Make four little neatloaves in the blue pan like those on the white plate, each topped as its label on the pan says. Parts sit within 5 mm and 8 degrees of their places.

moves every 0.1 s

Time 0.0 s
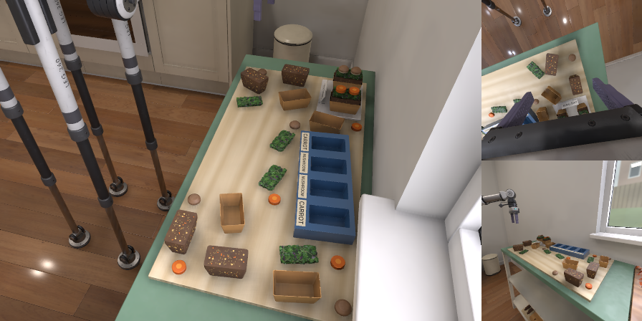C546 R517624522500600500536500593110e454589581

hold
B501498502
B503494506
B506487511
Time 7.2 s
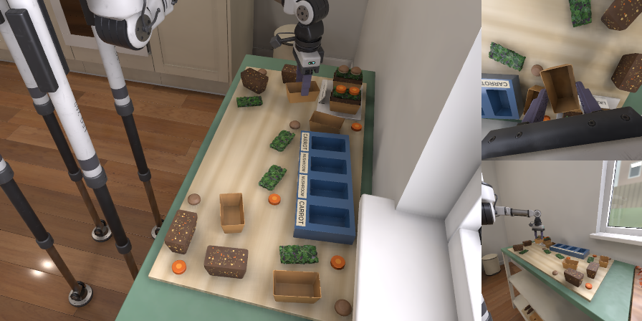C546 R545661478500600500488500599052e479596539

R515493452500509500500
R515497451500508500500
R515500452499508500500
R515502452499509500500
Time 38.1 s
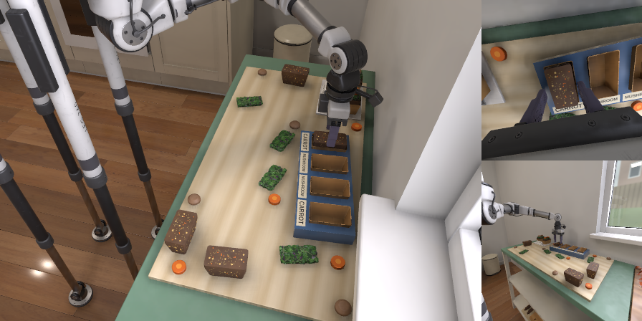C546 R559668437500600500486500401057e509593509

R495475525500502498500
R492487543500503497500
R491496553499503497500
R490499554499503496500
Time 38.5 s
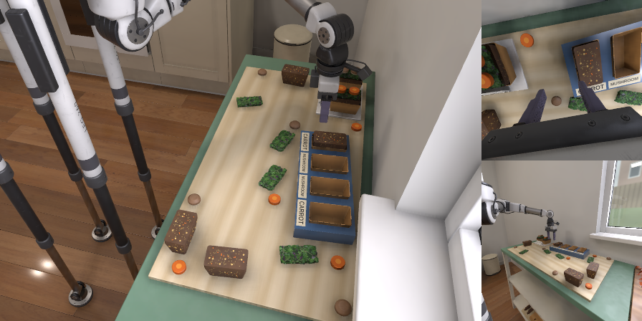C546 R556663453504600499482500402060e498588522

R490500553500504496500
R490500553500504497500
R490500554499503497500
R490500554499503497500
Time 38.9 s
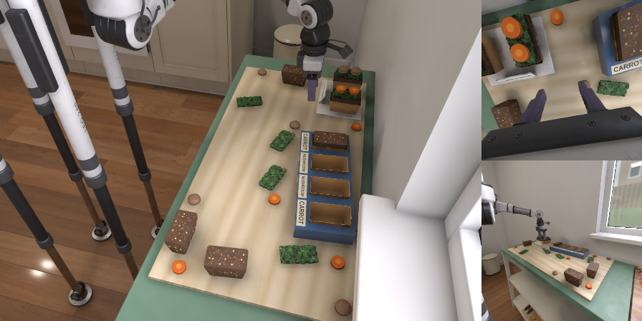C546 R552663476509600498477500403060e481588537

R490501553500504497500
R490502553500504497500
R491503553499503497500
R491503553499503497500
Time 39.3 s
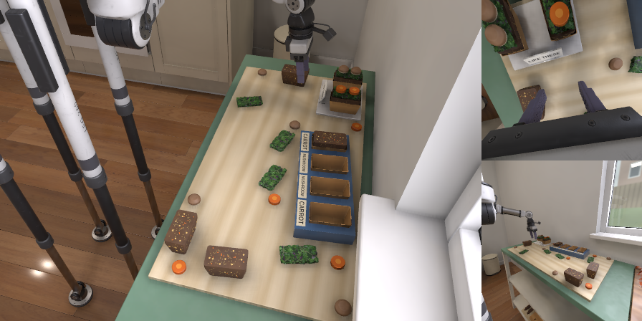C546 R547664502515599495471500404060e463589546

R491505553499503496500
R492508551499503496500
R495512539500503497500
R498513525500502498500
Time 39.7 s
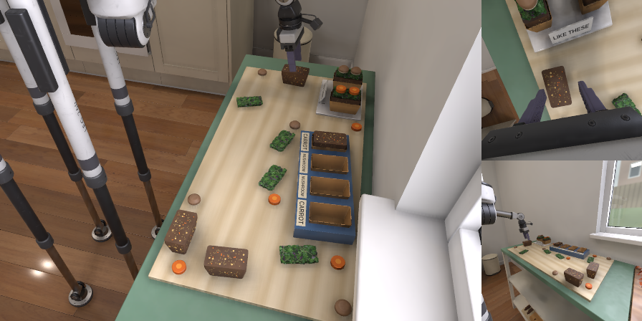C546 R544668521520598493466500406060e449593551

R500509511
R500503503
R500500500
hold
R500501500500500500497
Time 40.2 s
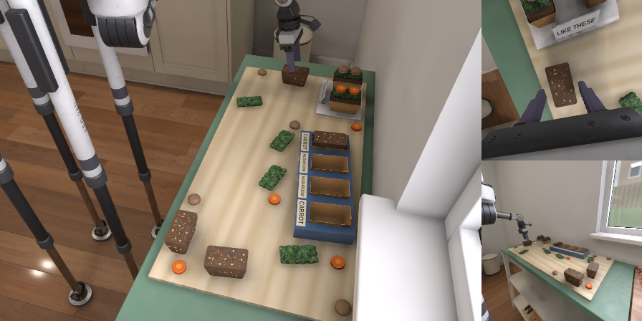C546 R544669522520598493466500406060e447595551

R501505500500499501500
R502509499
R503510499500499500500e504510500
R502508499e502507500
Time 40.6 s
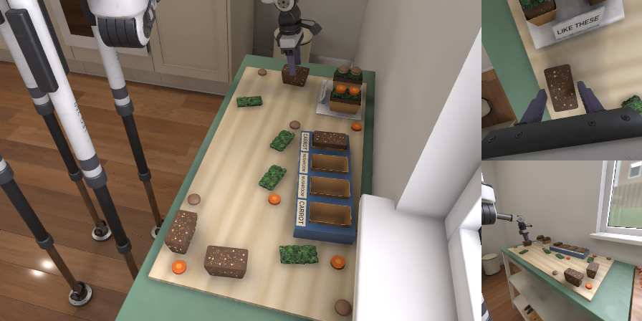C546 R545673522519598493467500405057e449597551

R501505500500500500497e501503500
R500502500500500500500
R500501500500500500497
hold
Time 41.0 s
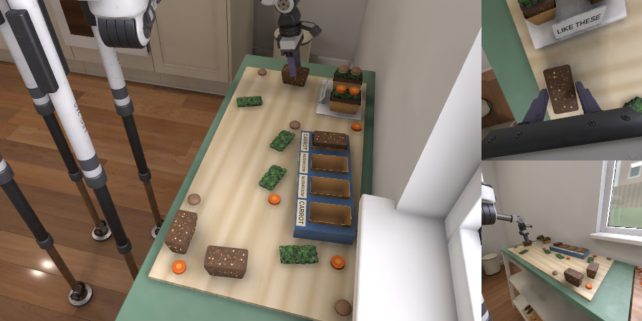C546 R545674522519598493467500405051e449598551

R500500500500500500497
hold
R500500500500500500497
hold
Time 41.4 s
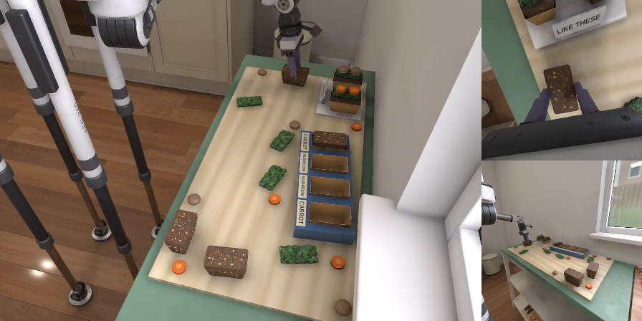C546 R545674522519598493467500405046e449598551

R500500500500500500497
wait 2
R498485498500499500500
R495469494
R495462481500498500500
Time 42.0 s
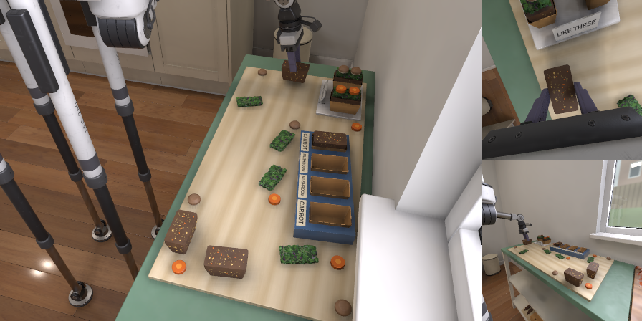C546 R544668521519598494468500405045e448594551

R498464467500498500500
R502472456500498500500
R503480450500498500500
R504487448500497500500
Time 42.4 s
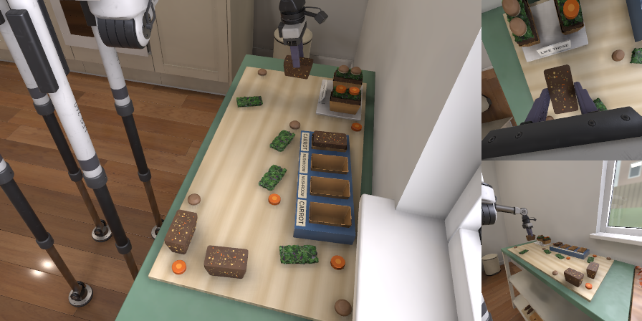C546 R544656507520598494471500404045e454586548

R506491447
R507495447499498500500
R507496447499497500500
R507498446
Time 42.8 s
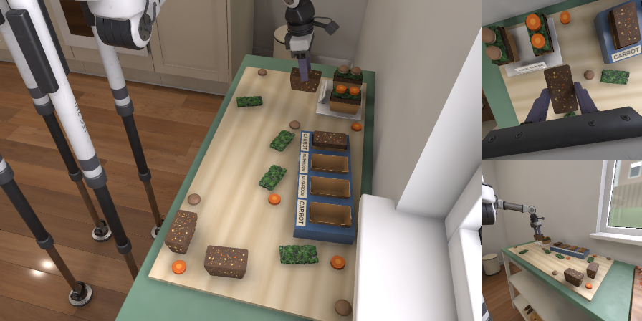C546 R547653481520598495476500403045e468582542

R507499446500498500500
R507499447500497500500
R507499447e539500473
R507500446499498499500
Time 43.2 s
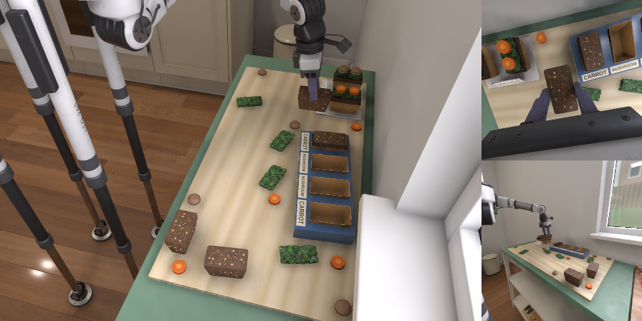C546 R550652458520598496479500402045e486580531

R507501446499497499500
R507502447500497500500
R507504447500498500500
R508506447500498500500
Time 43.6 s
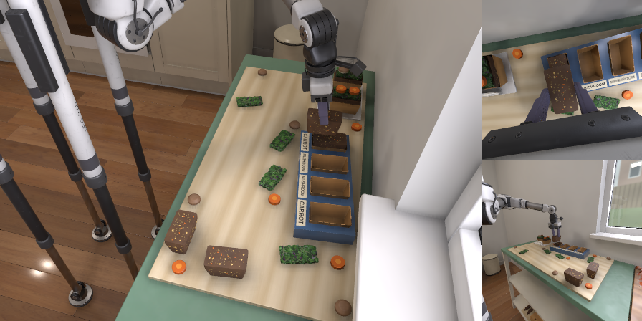C546 R553654434520598497483500402045e502580515

R507508450500498500500
R505512462500498499500
R503513476
R501509489
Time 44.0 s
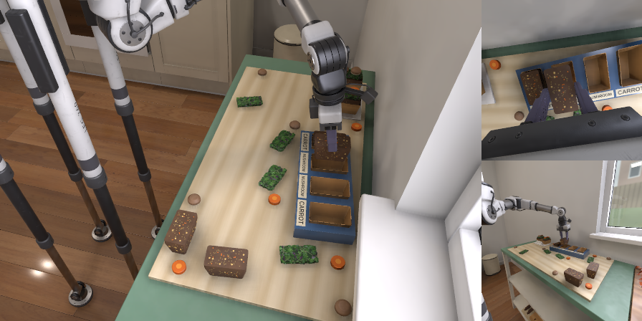C546 R556659418521598498485501401045e511583501

R500503497499500500500
hold
hold
R500509500
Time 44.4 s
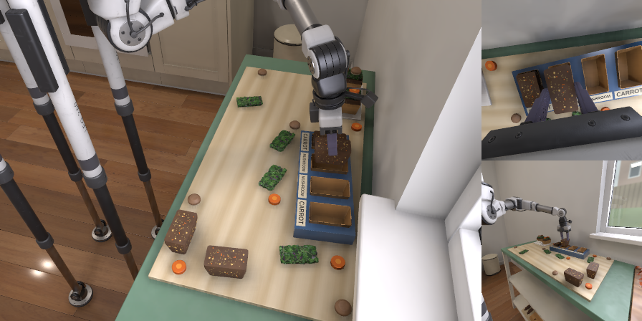C546 R556660417521598497486500401045e512584501

R500520500
R500523500
R500519501
R500514501
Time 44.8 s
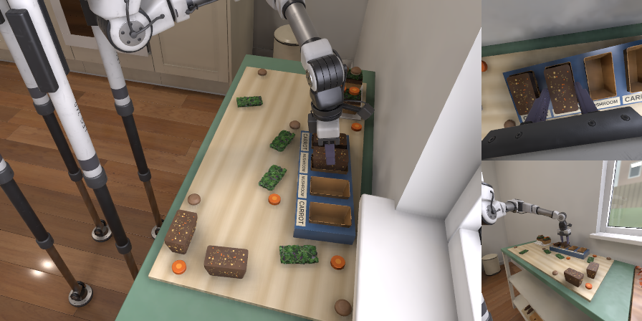C546 R556668417521598497485500401045e513588500

R500510500500500500512
R500506500
R500503500
hold
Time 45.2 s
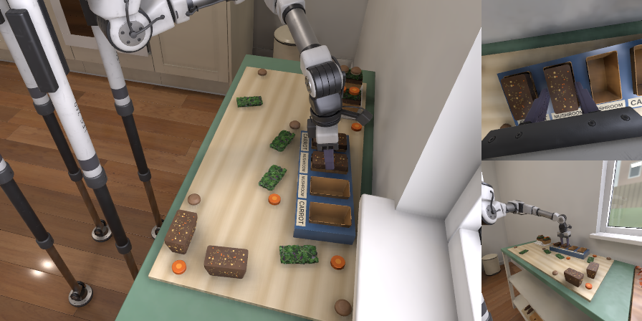C546 R556672417521598497485500401055e513590500

hold
hold
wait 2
R497487499500501500500
R492475495500505501503
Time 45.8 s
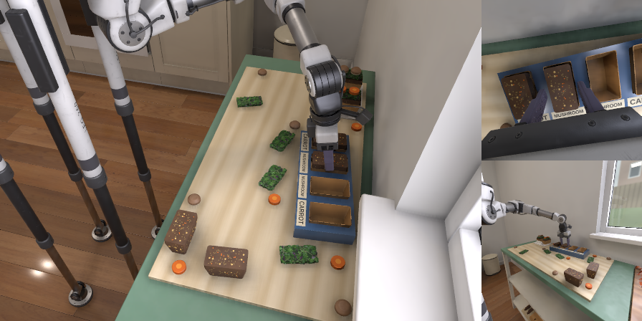C546 R556671417520598497485500401057e513589500

R476479486501513502500
R460490477501521502500
R453496472501525503500
R452498472502526503500
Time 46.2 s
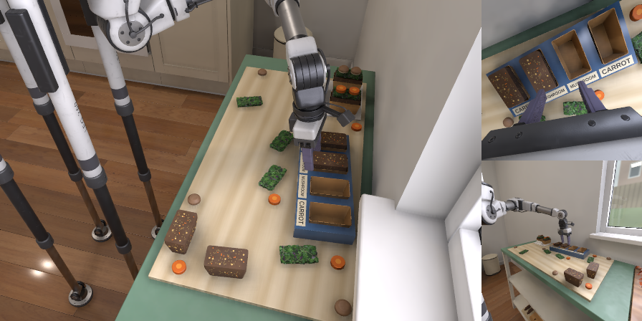C546 R544664410517598493463500407060e513585498

R452499473502526503500
R452500473502525503500
R452500473502525503500
R452500473502525503500
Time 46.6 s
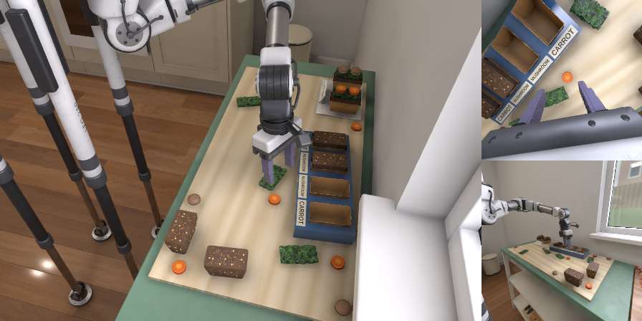C546 R520663396509599491427501431060e516585489

R452501473502525503500
R452501473503526502500
R452501473503526501500
R452501474503525501500
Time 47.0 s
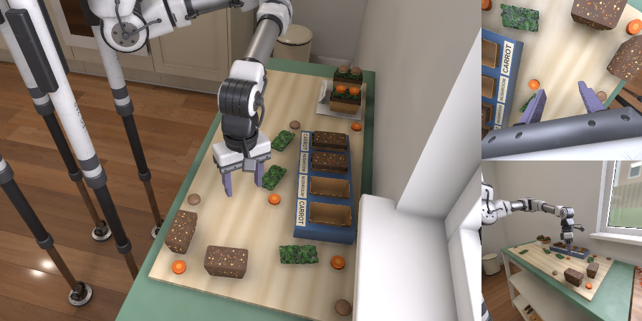C546 R500663384503600493407501464060e520586474

R452503474503525502500
R453504474503525501500
R454506474503525500500
R456509476503524500500
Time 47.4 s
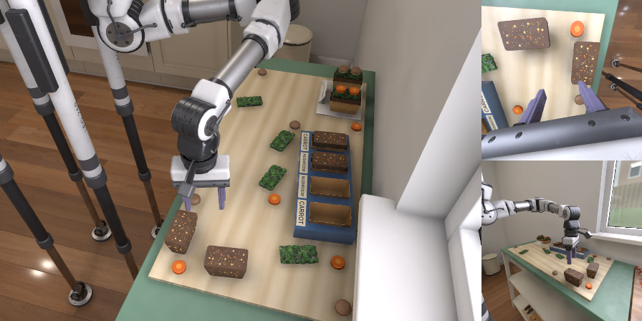C546 R479665373500600497400501501060e520587452

R466513481502520500500
R479514488502515500500
R490509494
R497503499500502500500
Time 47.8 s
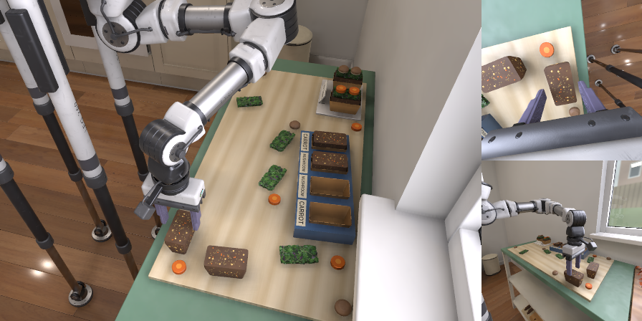C546 R469670367500600501403500524060e518590439

hold
hold
R500504499500500501497
R500508498500499501500
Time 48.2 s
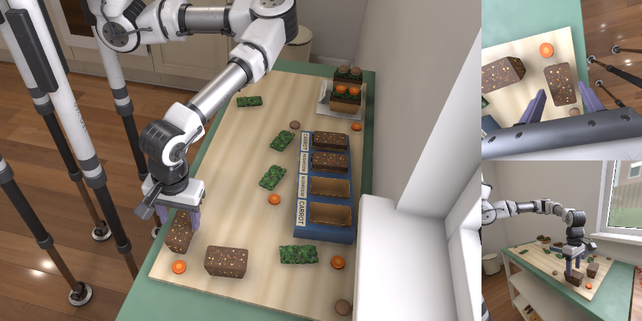C546 R469671367500600500403500524060e518591439

R501509498
R500507499
R500505500
R500502500500500500497
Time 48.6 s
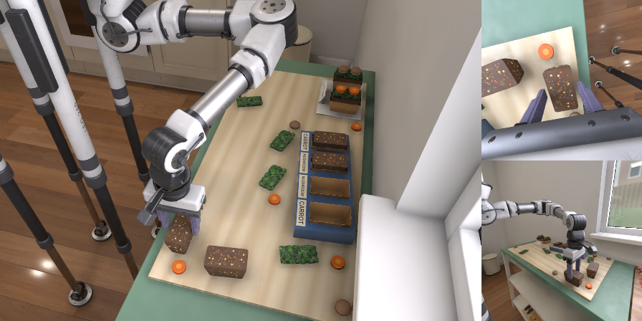C546 R469674367499600500403499523057e518593438

R500501500
R500500500500500500497
hold
R500500500500500500497
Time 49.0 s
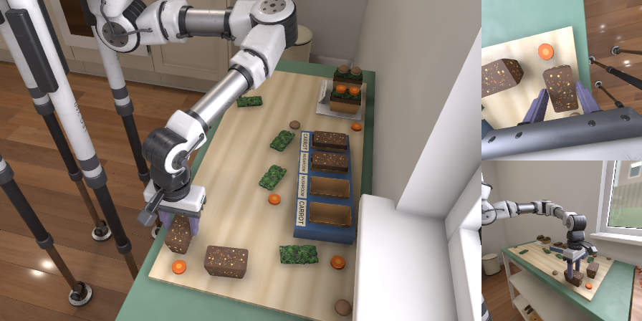C546 R469674367499600500403499523051e518593438

hold
R500500500500500500497
hold
R500500500500500500497
hold
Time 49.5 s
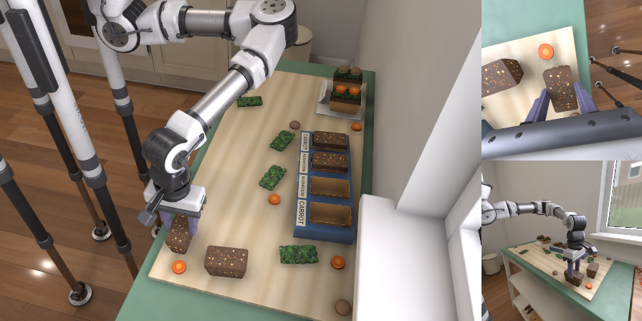C546 R469674367499600500403499523045e518593438

hold
hold
R502485501500505500500
R506471503500511500500
R517464506500516500500
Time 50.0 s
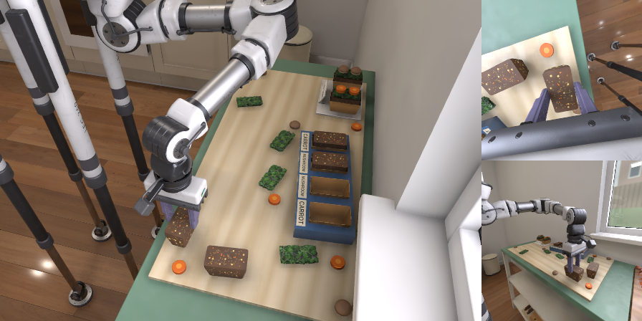C546 R470668367499600500405499530045e519590440

R529466510500519500500e504488530
R539473513500521500500e505494536
R544480516500522499500
R546486517500522499500
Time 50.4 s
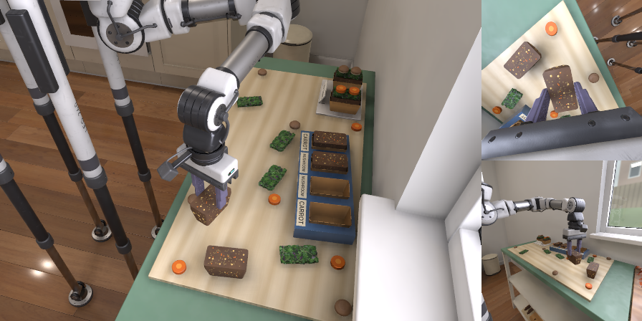C546 R488655374500600500421500561045e520586455

R547491516500522500500
R548495516500522500500
R548497517500522500500
R548498517501522499500
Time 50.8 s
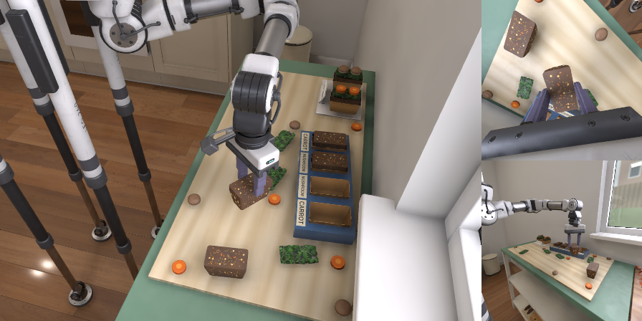C546 R509653381500600500445500583045e521588469

R548499517501522499500
R548501517500522500500
R548501517500522500500
R548502517500522499500
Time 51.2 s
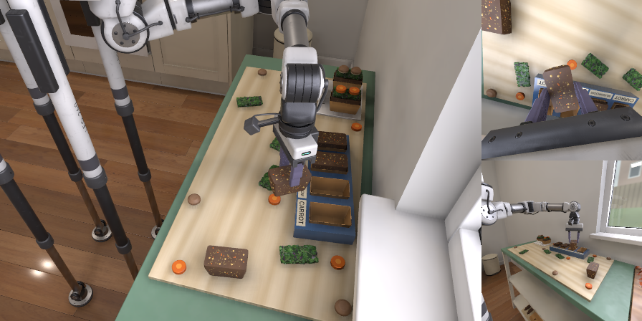C546 R529654389500600500474500597045e520591477

R548503516500522499500
R547505516500522499500
R545507515500522499500
R534511512500518500500
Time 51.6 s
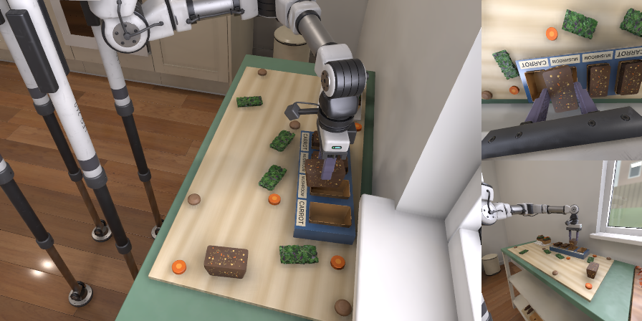C546 R547656395500600500503500600045e520594480

R522513508500513500500
R511508504
R503502501500502499500
hold
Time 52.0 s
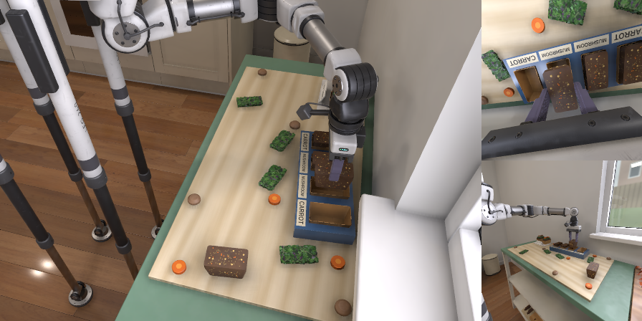C546 R553660397500600500515500599045e520597481

hold
R500511499
R499521499
R499524499
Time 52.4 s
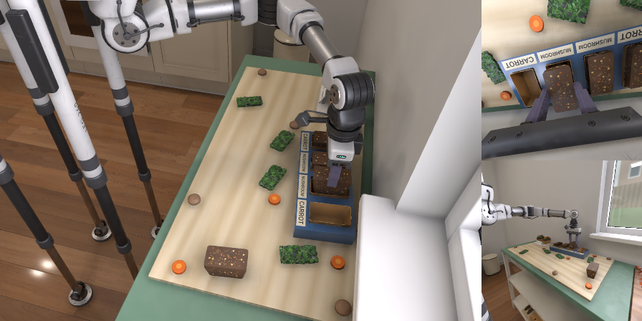C546 R553665397500600500515500599045e520599480

R500520499
R500514500
R500510500500499500512
R500506500
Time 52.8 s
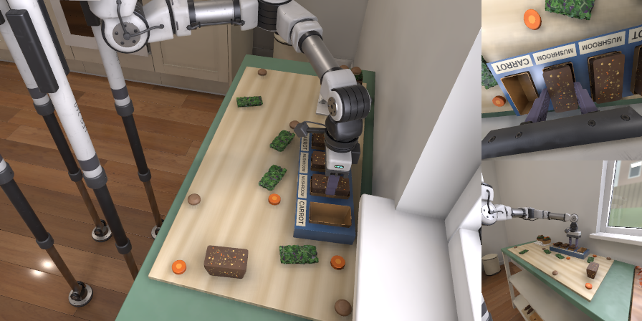C546 R553672397500600500514500599045e521602480

R500503500
R500501500
hold
hold
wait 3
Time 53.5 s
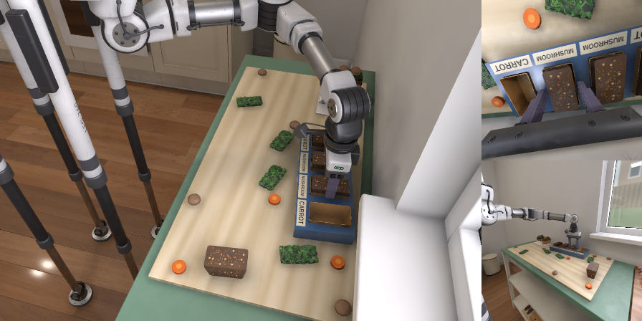C546 R553672397500600500514500599057e521603480

R498485499
R493471495500500500503
R479472483
R465483472
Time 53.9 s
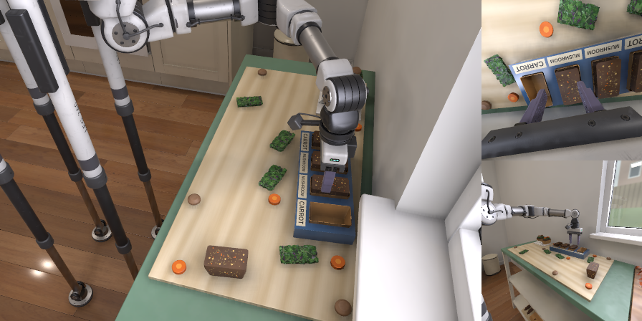C546 R547663392501600500514500599057e521598479

R458492466501500501500
R457496465
R456498466
R456499466
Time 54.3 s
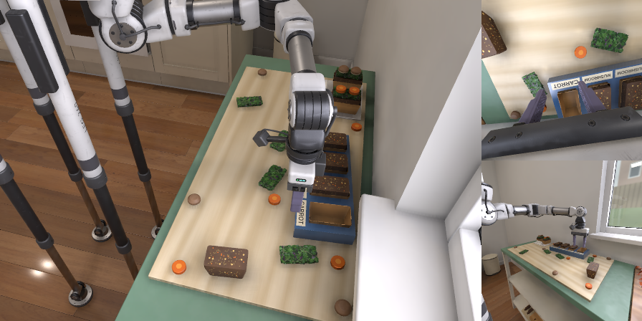C546 R530661379500600501514499599060e522596467

R456500465
R456501465
R456502466
R457504466
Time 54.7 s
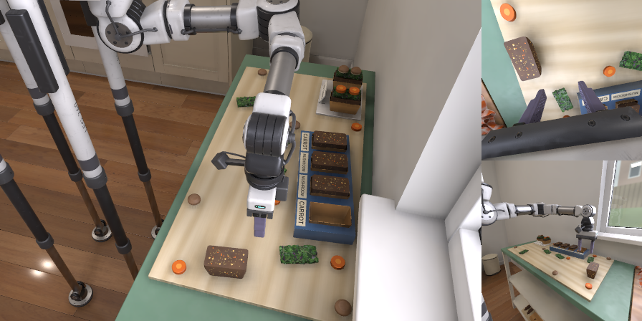C546 R511661363500600501514499599060e521596452

R458509466499499500500
R460513468
R470517477
R482518486500500501500
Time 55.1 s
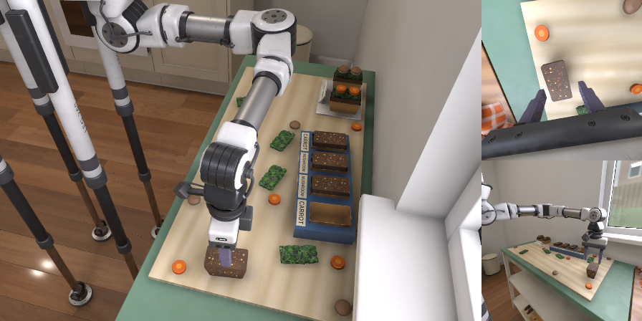C546 R494668350500600500513500599060e518598437

R493512494
hold
hold
R500500500
R500501500500500500497
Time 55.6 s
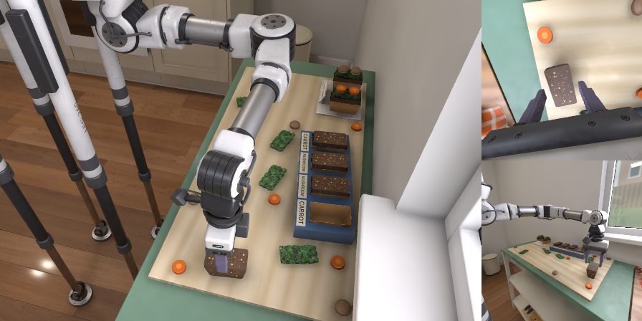C546 R493670349499600500513500599060e518600435

R501505500500499499500
R501509500e500508499
R501510500
R501508500499500500497
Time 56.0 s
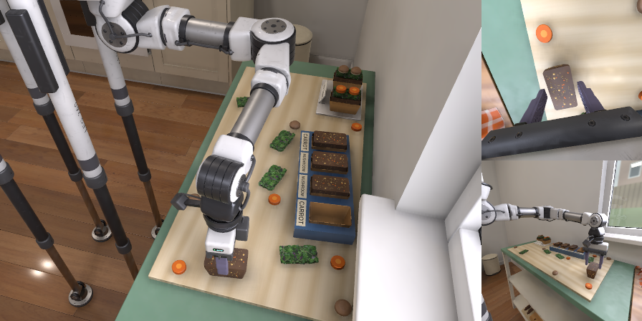C546 R494673349500600500512500599057e518603434

R500505500
R500503500500500500497
hold
R500500500500500500497
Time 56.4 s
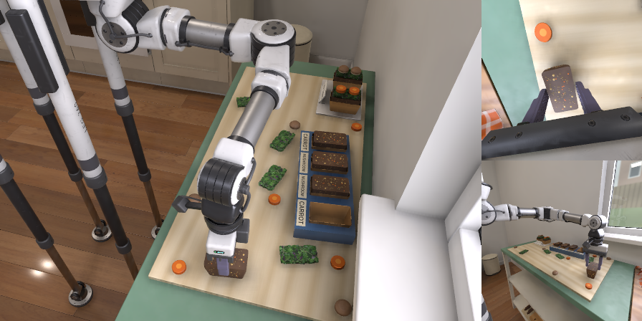C546 R494675349500600500512500599052e518603435

hold
R500500500500500500497
hold
R500500500500500500497
hold
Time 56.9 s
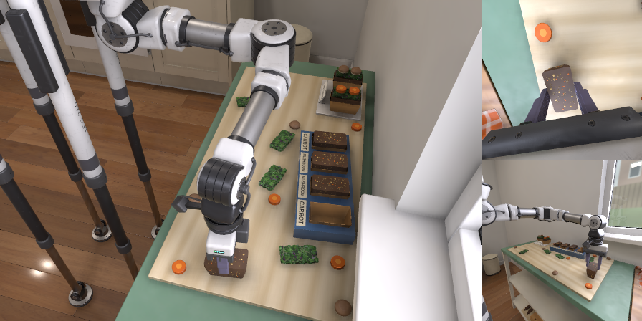C546 R494674349500600500512500599046e518603435

hold
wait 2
R502484501
R506468503
R518460509
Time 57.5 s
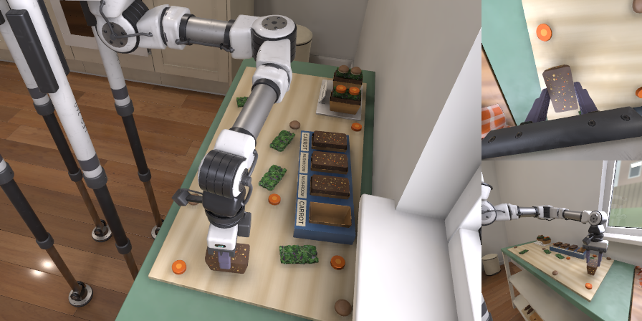C546 R494670349500600500512500599045e518600436

R531463515
R542472520500501500500
R547482523
R550490524
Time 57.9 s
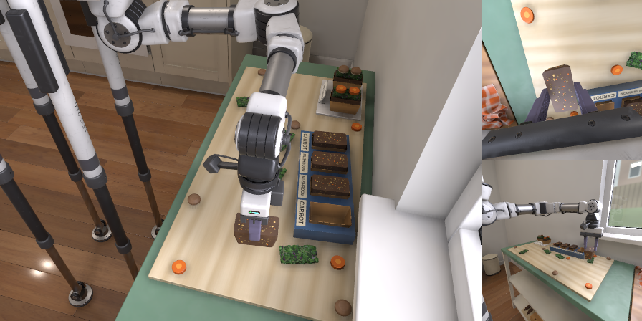C546 R511656358500600500513500599045e521594447

R551495525501501500500
R551499525
R550502525
R550504525
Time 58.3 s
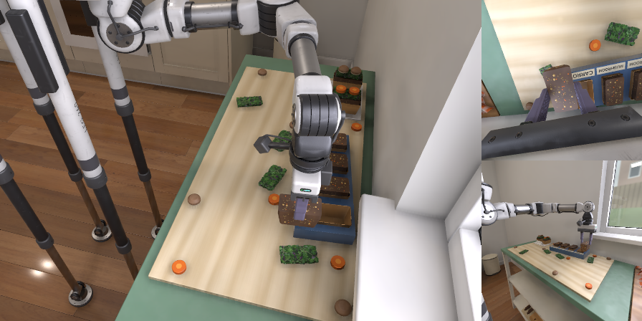C546 R533655368500600500514500599045e522594457

R548506524500501499500
R537510518
R524513511
R512509505
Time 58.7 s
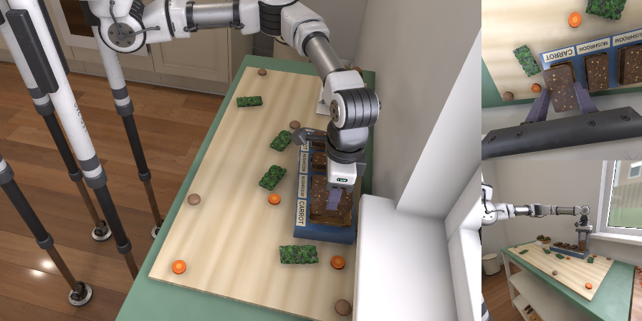C546 R548658376500600500515500599045e522597462

hold
R500499500
R499499500
hold
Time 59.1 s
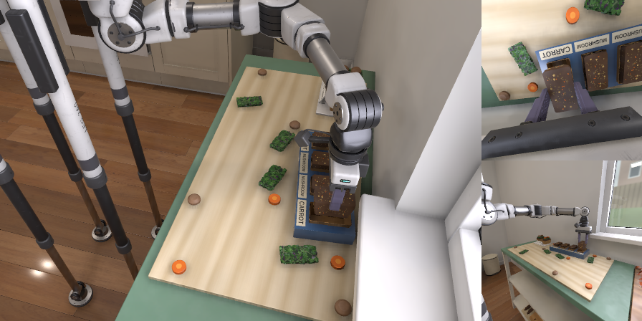C546 R550660377500600500515500599045e522597462

hold
R500510500
R500521500
R500524500
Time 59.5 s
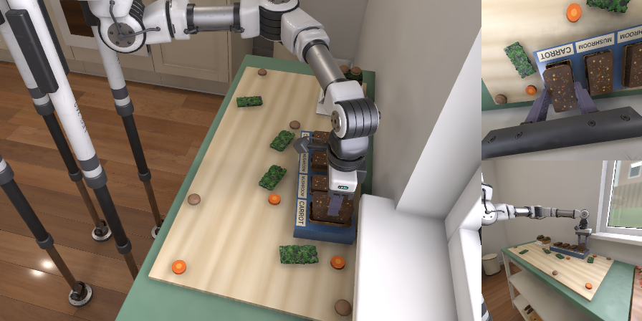C546 R550666377500600500515500599045e522600462

R500520500
R500514500
R500510500499500500512
R500507500
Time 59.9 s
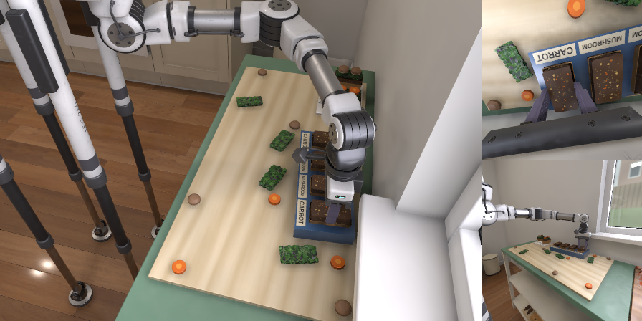C546 R550672377500600500515500599045e522603462

R500504500
hold
hold
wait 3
R497488504501494500500
